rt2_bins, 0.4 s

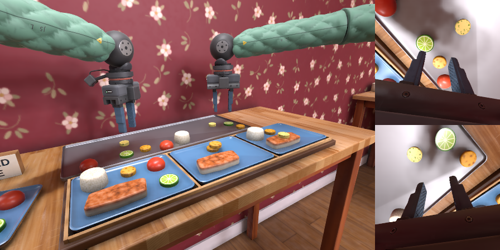R 750 -325 946, -1 0 -100, -56 -83 0, 40. L 758 21 945, -1 0 -100, 70 -72 -1, 39. Camera 194 133 1115, 83 -46 -31, -50 -87 -5

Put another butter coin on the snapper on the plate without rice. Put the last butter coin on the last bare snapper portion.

0 167 132 125 128 128 128 162 172 131 125 128 128 94 163
